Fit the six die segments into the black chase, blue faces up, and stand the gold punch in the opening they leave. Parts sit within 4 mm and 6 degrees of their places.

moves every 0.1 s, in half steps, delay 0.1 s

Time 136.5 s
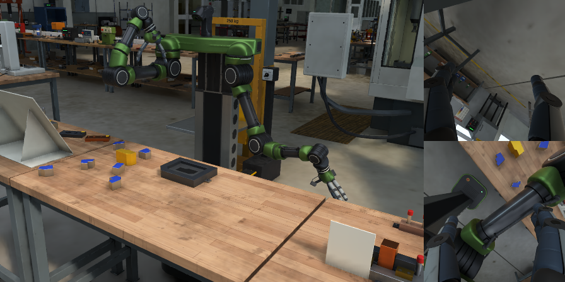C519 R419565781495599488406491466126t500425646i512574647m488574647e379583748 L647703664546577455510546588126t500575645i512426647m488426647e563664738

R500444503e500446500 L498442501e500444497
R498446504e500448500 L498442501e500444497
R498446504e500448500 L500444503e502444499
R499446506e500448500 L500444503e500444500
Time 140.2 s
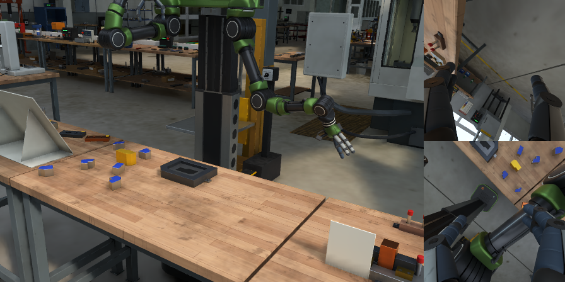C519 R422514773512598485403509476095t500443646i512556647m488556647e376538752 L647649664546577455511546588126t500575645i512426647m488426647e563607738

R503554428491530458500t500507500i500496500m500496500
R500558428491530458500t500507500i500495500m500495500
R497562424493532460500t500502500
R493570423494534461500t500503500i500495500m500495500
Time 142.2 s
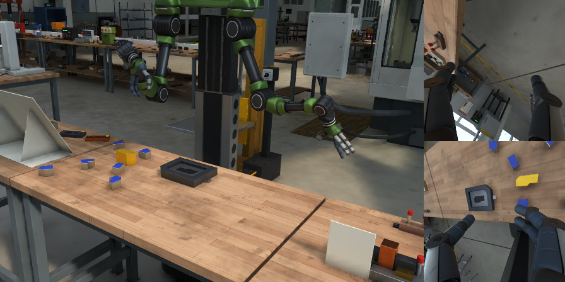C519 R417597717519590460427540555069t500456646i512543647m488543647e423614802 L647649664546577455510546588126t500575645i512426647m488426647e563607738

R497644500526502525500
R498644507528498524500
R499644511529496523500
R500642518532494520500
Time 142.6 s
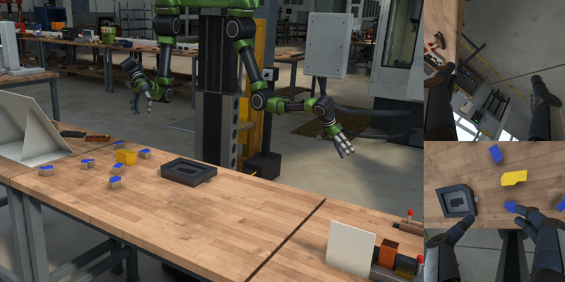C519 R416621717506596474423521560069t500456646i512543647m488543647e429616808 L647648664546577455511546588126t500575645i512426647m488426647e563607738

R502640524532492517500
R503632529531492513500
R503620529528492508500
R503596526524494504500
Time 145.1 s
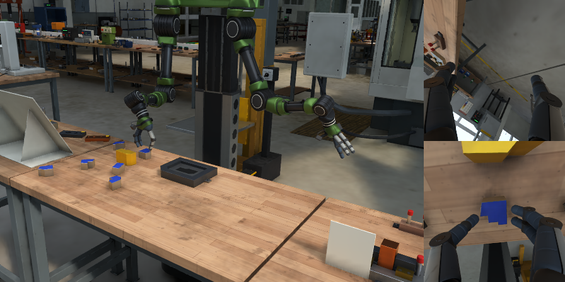C519 R417666724498600502419497558057t500463645i512538646m488538646e432617814 L647648664546577455511546588126t500575645i512426647m488426647e563607738

R500538503
R500526503
R500514503t500499500
hold
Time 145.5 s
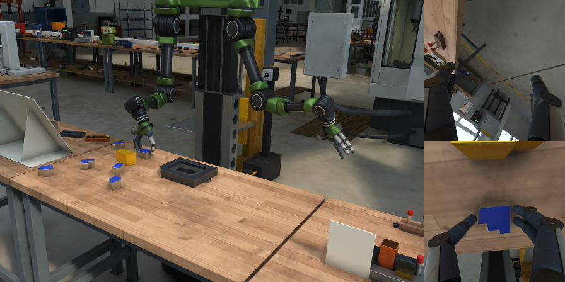C519 R417672724498600502419497558062t500460646i512540647m488540647e432617814 L647648664546577455511546588126t500575645i512426647m488426647e563607738

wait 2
Rt500504500i500496500m500496500
Rt500505500i500495500m500495500
Rt500505500i500495500m500495500
Rt500505500i500495500m500495500
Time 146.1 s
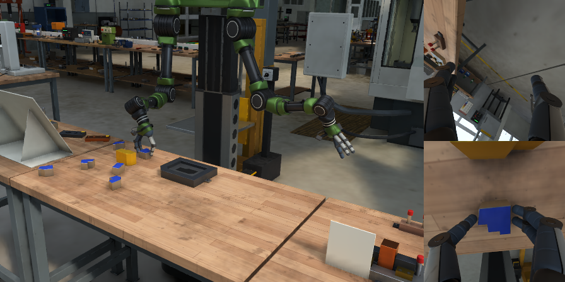C519 R417673724498600502419497558058t500462646i512537647m488537647e432617814 L647648664546577455511546588126t500575645i512426647m488426647e563607738

Rt500505500i500495500m500495500
Rt500500499i500495500m500495500
Rt500505499i500496499m500496499
Rt500517495i500488497m500488497
Rt500529491i500481495m500481495
Rt500531490i500479494m500478494
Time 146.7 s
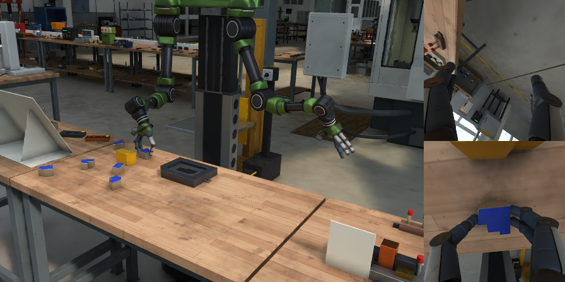C519 R417673724498600502419497558048t500466644i512532646m488533646e432617815 L647649664546577455511546588126t500575645i512426647m488426647e563607738

R500494503i500478494m500477494
R498480501494500499500i500477494
R500464500492502499500
R502456496481506495500
R506460495471512493500
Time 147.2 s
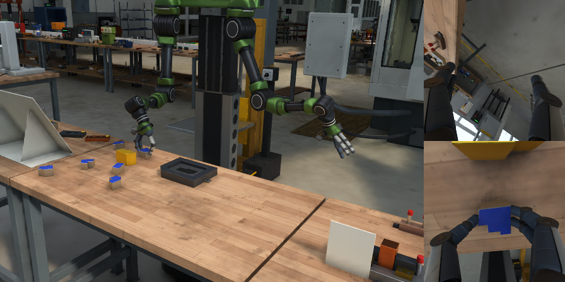C519 R417671724498600500419498558048t500467644i512532646m488533646e433617815 L647648664546577455511546588126t500575645i512426647m488426647e563607738

R511462491463516489500
R515468490459520488500
R519470485456522484500
R522474482456524484500
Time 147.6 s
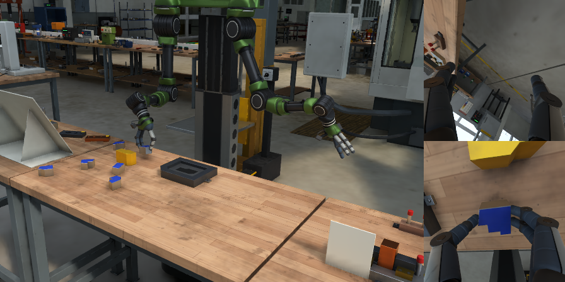C519 R419665721502598483423513563048t500467644i512532646m488533646e435618823 L647648664546577455511546588126t500575645i512426647m488426647e563607738

R525476480458524483500
R527478480459526482500
R532480479461526481500
R535482476462528479500
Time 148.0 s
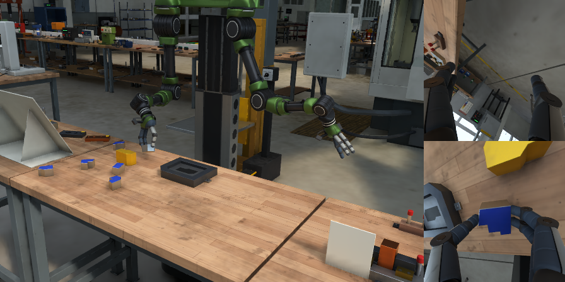C519 R423662717507591459434535567048t500467644i512533646m488533647e439617832 L647648664546577455511546588126t500575645i512426647m488426647e563607738

R538482474464530478500
R541484471465532477500
R544486469470534476500
R546486467474536478500
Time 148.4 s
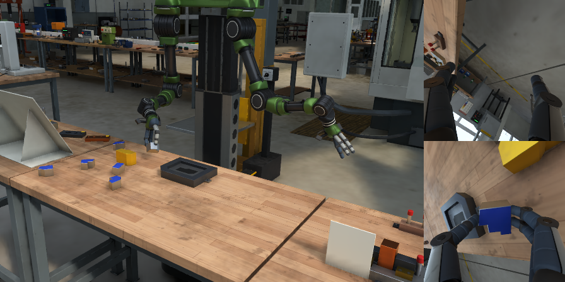C519 R429659712509580440451556567048t500468644i512533647m488533647e441616839 L647648664546577455511546588126t500575645i512426647m488426647e563607738

R546488467479536478500
R544490469485534479500
R540490470489532480500
R537490472493530482500
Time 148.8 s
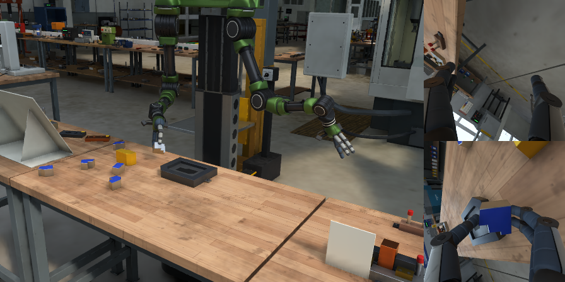C519 R437657705505570429474570567048t500468644i512533647m488533647e437616841 L647648664546577455511546588126t500575645i512426647m488426647e563607738

R536492475497528484500
R536492475500528484500
R537492472504528483500
R538492471509528482500t500527491i500476493m500475493
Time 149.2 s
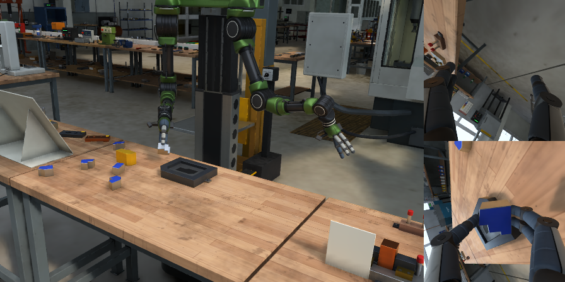C519 R442657701500569427490572568048t500468644i512533647m488533647e435617838 L647648664546577455511546588126t500575645i512426647m488426647e563607738

R540494470513530481500
R544496469517532480500
R546496467523534478500
R544496469528534477500
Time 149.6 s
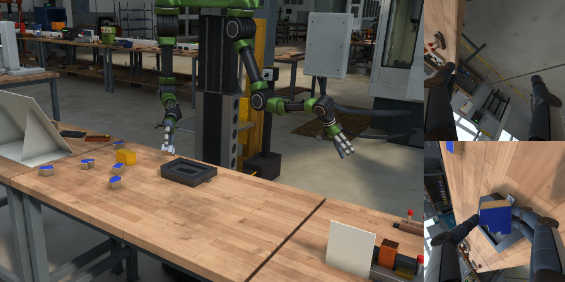C519 R448656695496573432509568572048t500468644i512533647m488533647e434618830 L647648664546577455511546588126t500575645i512426647m488426647e563607738

R543494470532534479500
R541496474535532479500
R539496475537528482500
R535496476540526483500
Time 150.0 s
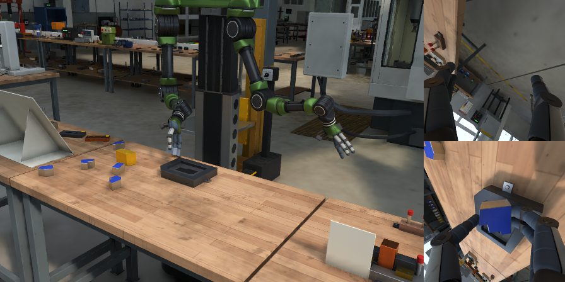C519 R456657689493585448533551579048t500468644i512533647m488533647e439617813 L647649664546577455511546588126t500575645i512426647m488426647e563607738

R532496479541524484500
R527496483544522484500
R523498487545518486500
R518500490545516486500
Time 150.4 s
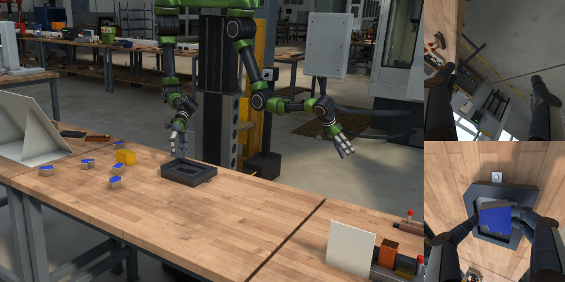C519 R461657686496595471548528583048t500468644i512533647m488533647e444614797 L647649664546577455511546588126t500575645i512426647m488426647e563607738

R513500494542514488500
R510502497539512491500
R506504501532510495500
R503506503523506497500
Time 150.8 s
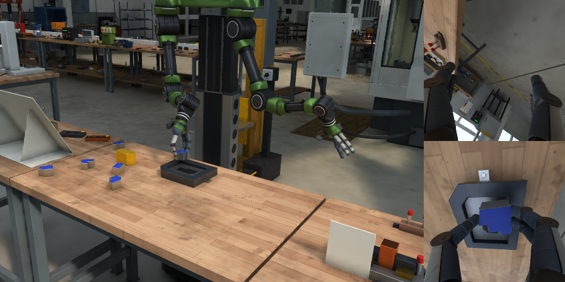C519 R464659685500600492555507583048t500468644i512533647m488533647e447610787 L647649664546577455511546588126t500575645i512426647m488426647e563607738

R501506504
hold
R500500503
hold
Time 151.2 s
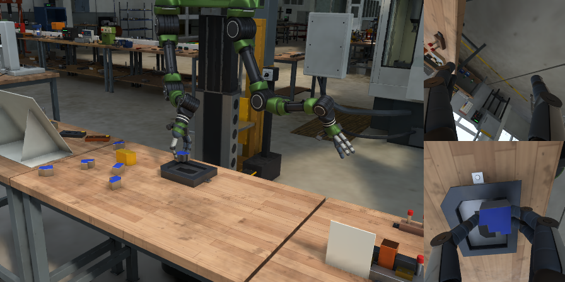C519 R464660685501600502557498582048t500467644i512533647m488533647e448607782 L647649664546577455511546588126t500575645i512426647m488426647e563607739

R500496503
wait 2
R500500503500502497500
R498506501501504494500
R498512501
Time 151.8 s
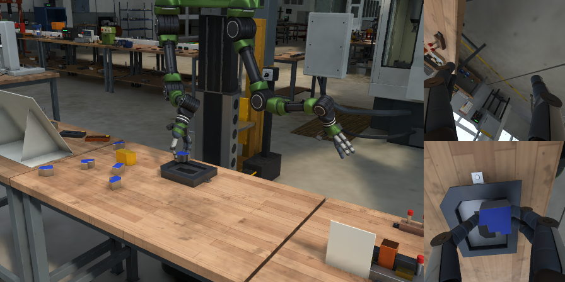C519 R464661685502600502557498582048t500467644i512533647m488533647e448607782 L647649664546577455511546588126t500575645i512426647m488426647e563607738

R498516501
R498520501500502497500
R500522503
R498518504
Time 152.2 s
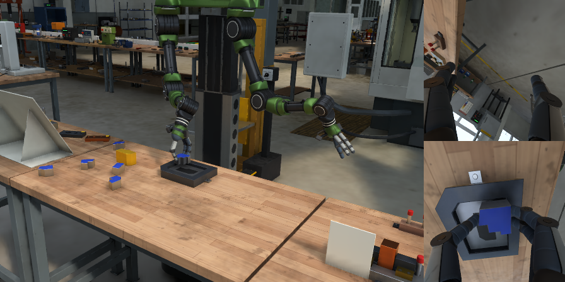C519 R464664685504600502558496581048t500467644i512533647m488533647e448607781 L647648664546577455511546588126t500575645i512426647m488426647e563607738

R498510504
R498506507
R498502507
R499500506
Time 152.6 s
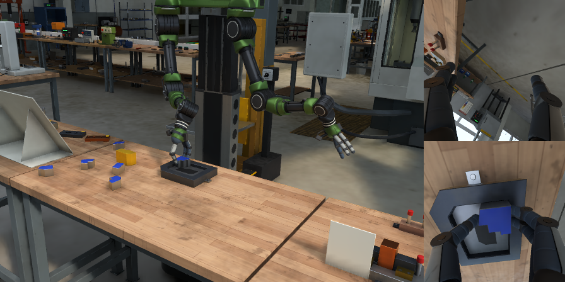C519 R464667685504600502559495581048t500467644i512533647m488533647e448607781 L647649664546577455511546588126t500575645i512426647m488426647e563607739

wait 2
R500500503t500521495i500482496m500481495
Rt500507499i500494499m500493499
Rt500499500i500501500m500501500
Rt500498500i500502500m500502500
R498502504t500497500i500503500m500503500
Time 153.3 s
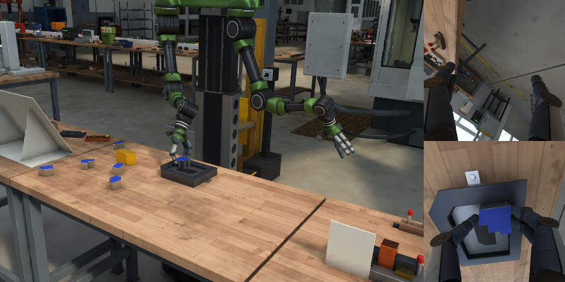C519 R464667685504600502559496581051t500465645i512534647m488534647e448607781 L647649664546577455510546588126t500575645i512426647m488426647e563607738

Rt500497500i500504500m500504500
R498500504t500494500i500505500m500505500
Rt500496501
Rm500502500
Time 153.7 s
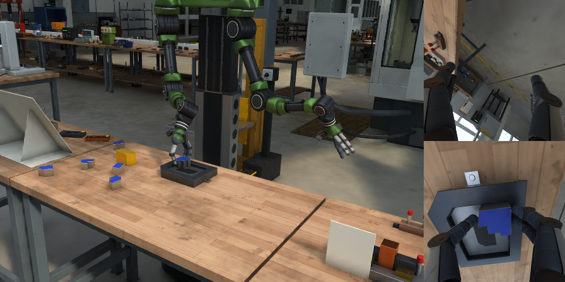C519 R464668685505600502559495581060t500461645i512538647m488539647e448607782 L647649664546577455511546588126t500575645i512426647m488426647e563607738

hold
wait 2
R500478503
R500458503497500500500
R497448503488498502500
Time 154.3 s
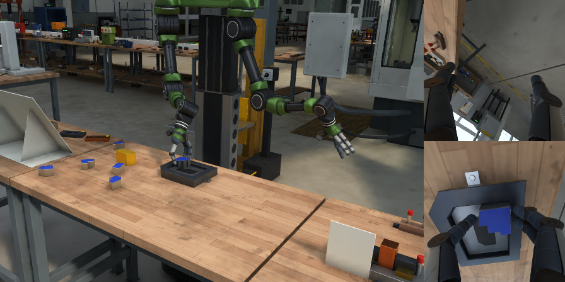C519 R464666685505600502559495581063t500459646i512540646m488540647e448607782 L647649664546577455511546588126t500575645i512426647m488426647e563607738

R494452505476496502500
R486462509463494505500
R480468514457494507500
R471476521454492510500
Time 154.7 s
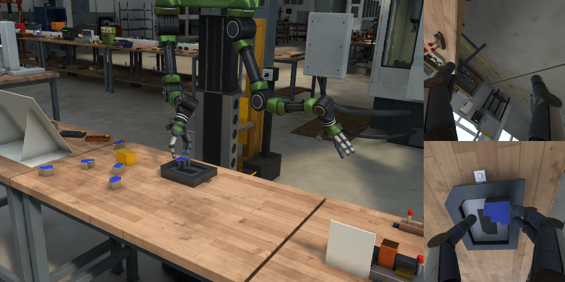C519 R463659685503599489557508582063t500459646i512540646m488540647e446610787 L647649664546577455510546588126t500575645i512426647m488426647e563607738

R465478526452490511500
R458482534452488511500
R454484538453486513500
R446486545456484516500
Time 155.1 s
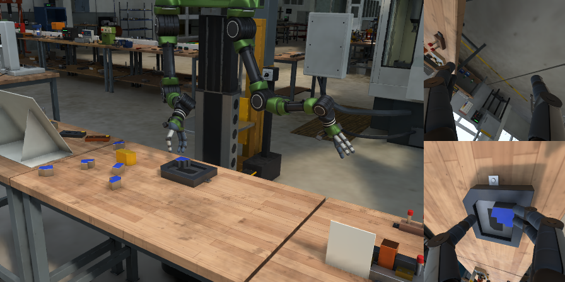C519 R456655689498592461550535579063t500459646i512540646m488540647e440616808 L647649664546577455510546588126t500575645i512426647m488426647e563607738

R438486551457482517500
R431486557460480520500
R424488565461478522500
R418490570465476524500
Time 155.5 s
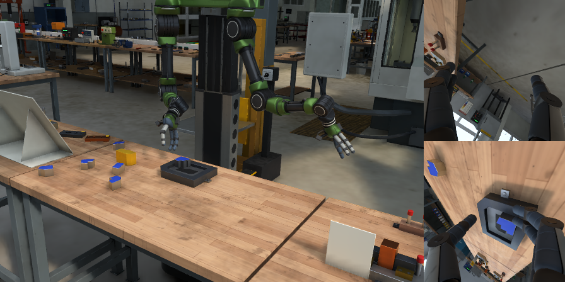C519 R447653696495582443540555574063t500459646i512540646m488540647e436618822 L647648664546577455511546588126t500575645i512426647m488426647e563607738

R413492574471476524500
R416494572478478523500
R424496568484480521500
R430498563491484518500
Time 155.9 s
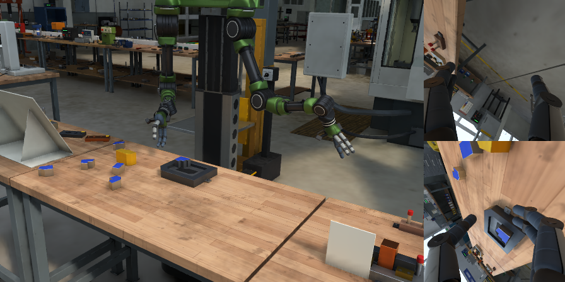C519 R434652706493571430522570568063t500459646i512540646m488540647e434616842 L647648664546577455511546588126t500575645i512426647m488426647e563607738

R433498558496486517500
R435498556499488514500
R433498558501488514500
R430498560504488515500
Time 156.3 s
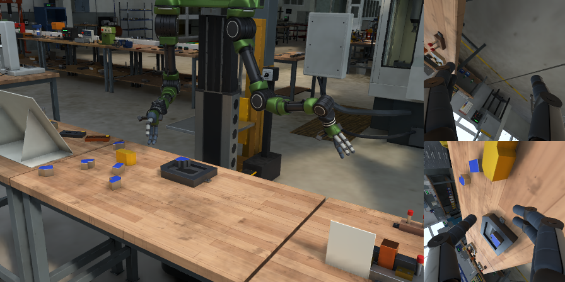C519 R423652715493568427510573567063t500459646i512540646m488540647e438613852 L647649664546577455510546588126t500575645i512426647m488426647e563606738

R424500555510490515500
R409504528513488515500
R392506501518486516500
R377508493524484516500
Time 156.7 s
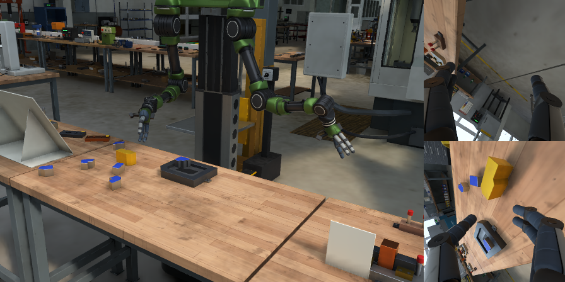C519 R410652722492571430499571571063t500459646i512540646m488540647e447612854 L647648664546576454511546588126t500575645i512426647m488426647e563606738

R373512509533484514500
R387514549539488512500
R409512585545490507500
R434510609548494505500
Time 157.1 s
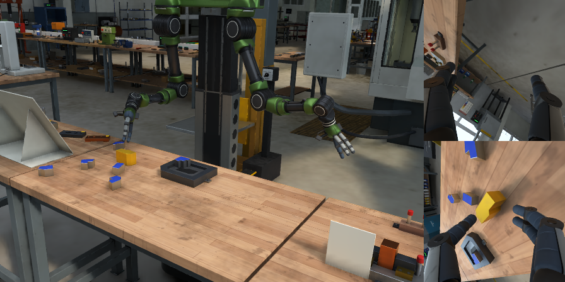C519 R391654725491581442487557581063t500459646i512540646m488540647e448615840 L647649664546577455511546588126t500575645i512426647m488426647e563607738

R453510619551496502500
R466512613551496499500
R476514603551496496500
R477518579550494495500
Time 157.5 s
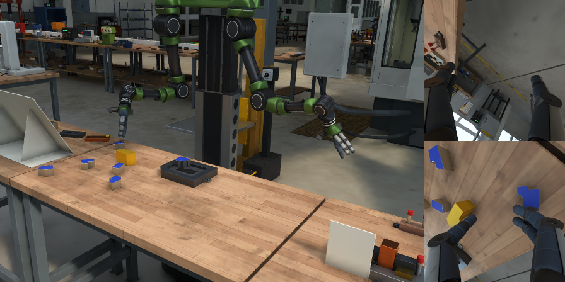C519 R383656743492594466484533593063t500460646i512540646m488540647e450616836 L647648664546577454510546588126t500575645i512426647m488426647e563607738

R472520557549492493500
R474520537545492491500
R478522526541492490500
R486526517531494493500
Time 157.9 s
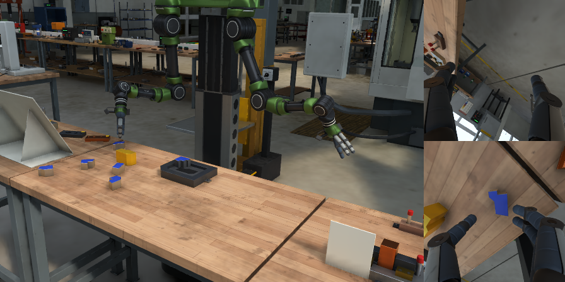C519 R379660753496600491481508598063t500460646i512540646m488540647e445617831 L647648664546577455511546588126t500575645i512426647m488426647e563606738

R493530511519496495500
R498524507
R500514503
hold
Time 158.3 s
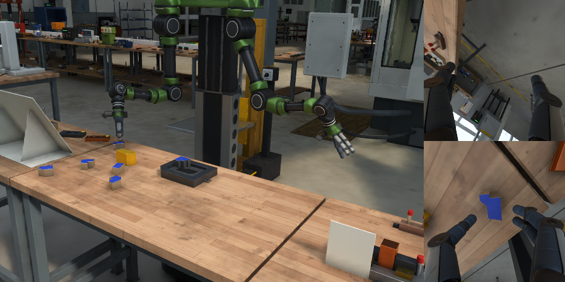C519 R378664755499600502479498598063t500459646i512540646m488540647e440618827 L647648664546577455511546588126t500575645i512426647m488426647e563606738

hold
hold
R498512501500500500500t500504500i500496500m500496500
R500524503t500512500i500488500m500488500
R500534503t500507499i500494500m500494500
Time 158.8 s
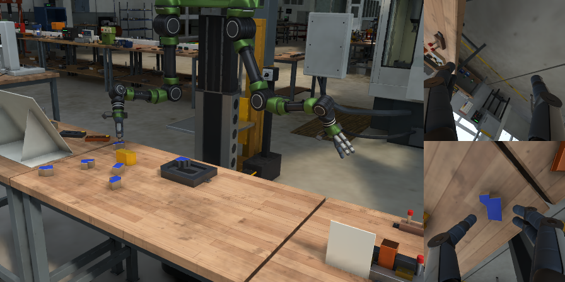C519 R378665755499600502479498598062t500460646i512539647m488539647e440618827 L647648664546577455511546588126t500575645i512426647m488426647e563606738

R500538503t500502500i500498500m500498500
R500536503500500500500t500501500i500499500m500499500
R500532503t500513497i500490498m500490498
R500520503t500503500i500497500m500496500
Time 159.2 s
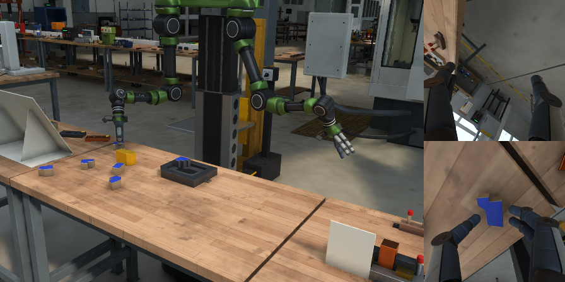C519 R378670755500600502479497598049t500467645i512533647m488533647e440618827 L647648664546577455510546588126t500575645i512426647m488426647e563606738

Rt500506499i500495499m500495499
Rt500497502i500500501m500501501
Rt500498501
hold
hold
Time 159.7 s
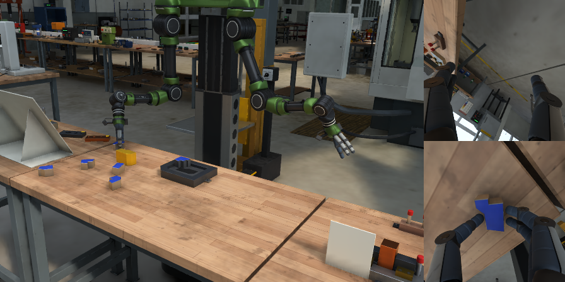C519 R378673755500600503479497598039t500472646i512527647m488528647e440618827 L647648664546577455510546588126t500575645i512426647m488426647e563606738

Rt500505500i500495500m500494500
hold
Rt500505500i500495500m500494500
Rt500505500i500495500m500494500
Rt500505500i500495500m500494500
Rt500501500i500499500m500498500
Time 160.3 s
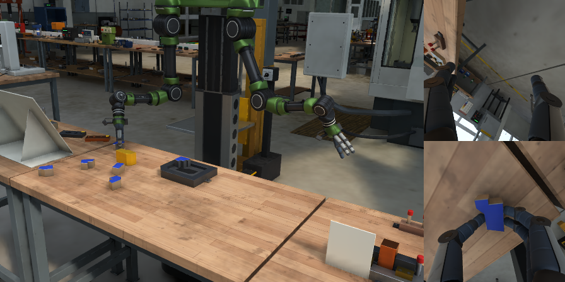C519 R378673755499600503479497598027t500477646i512522647m488522648e440618827 L647648664546577455511546588126t500575645i512426647m488426647e563606738

Rt500511496i500492497m500491497
Rt500522490i500484494m500483493
Rt500529486i500478491m500477490
Rt500527487
R498488501498500501500t500527487i500478491m500477490
R498470501494500502500
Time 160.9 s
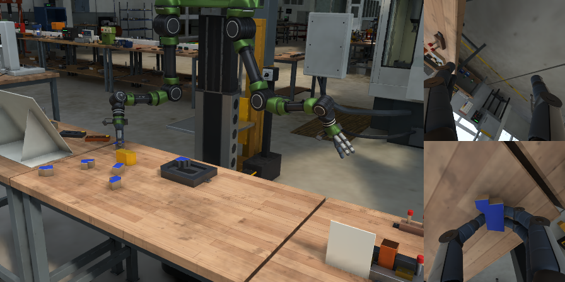C519 R378673755500600503479497598024t500479645i512521646m488521647e440618827 L647649664546577455511546588126t500575645i512426647m488426647e563606738

R505456496487502506500
R512452490475506508500
R522454479464508509500
R529458466456508510500
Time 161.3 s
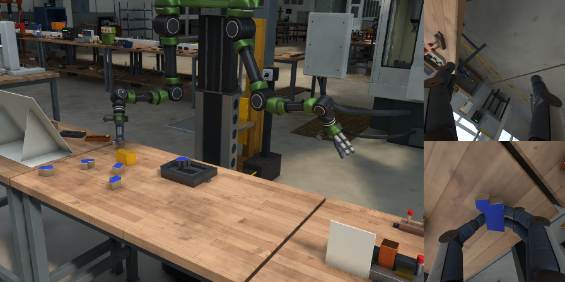C519 R379668754497600497480503598024t500479645i512521646m488521647e442617829 L647648664546576455511546588126t500575645i512426647m488426647e563606738

R532462445452508508500
R532468419450506508500
R535472398449504504500
R545476388447502502500
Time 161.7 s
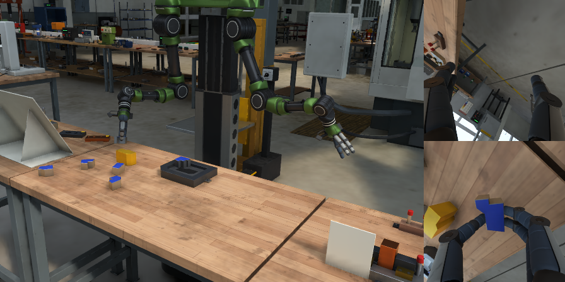C519 R384662743491595469484529594024t500479645i512521646m488521647e449616836 L647648664546577455510546588126t500575645i512426647m488426647e563606738

R566476394449502498500
R592476416452504495500
R614478453458508490500
R629478490464510488500
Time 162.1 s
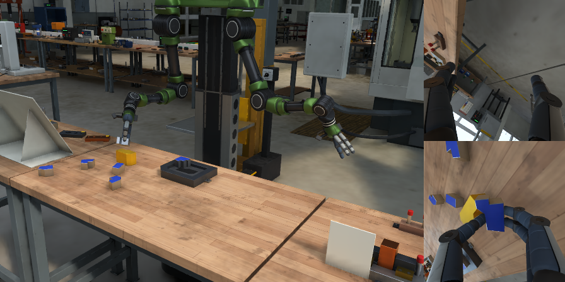C519 R395658725491583445486553583024t500480645i512521646m488521647e448615842 L647648664546577455511546588126t500575645i512426647m488426647e563606738

R628480501470510486500
R618482483474510485500
R603486459479508484500
R592490445483508486500
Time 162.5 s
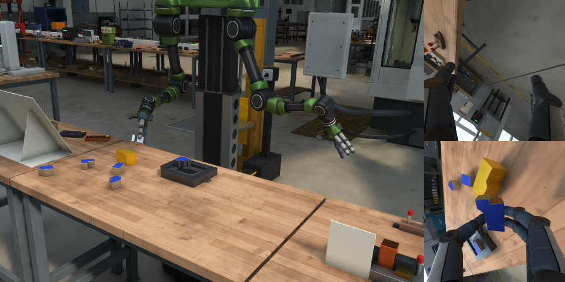C519 R415655722493573432495567574024t500480644i512521646m488521647e445612854 L647648664546576454510546588126t500575645i512426647m488426647e563607738

R579492445489506486500
R563492453491506489500
R550490464494506489500
R544490472496506493500
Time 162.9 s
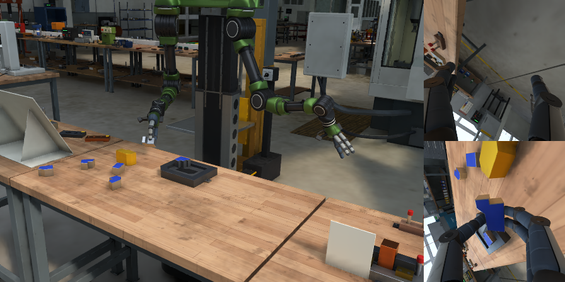C519 R427654714496570428502572570024t500480644i512521646m488521647e439613851 L647649664546577455511546588126t500575645i512426647m488426647e563606738

R547490469498506491500t500525489i500477491
R561492458503510487500
R577492442506514482500
R593494431511518478500
